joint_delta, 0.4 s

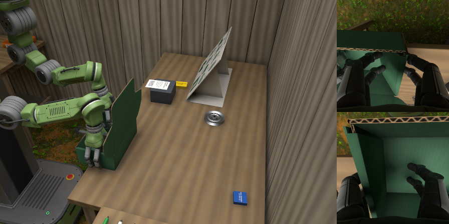R joints -8 -2 69 38 47 -134 -30, 541 -142 800, 0 -5 -100, 5 100 -5, 65, tips 18 -41 147, 18 40 146, -18 42 146, -18 -40 147. L joints -19 -16 72 58 41 -123 -32, 529 49 828, 26 -6 -96, 6 100 -4, 42, tips 18 27 146, 18 -30 146, -18 -25 145, -18 26 145. Torso joints 618. Base. Camera 973 -842 1640, -17 77 -61, 98 21 0

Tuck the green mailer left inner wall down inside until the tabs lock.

R495502487501482509500506t500500500i500506501m500497501r500500500 L488480479535446539479478t500491498i500515497m500511498r500488498 B500500500
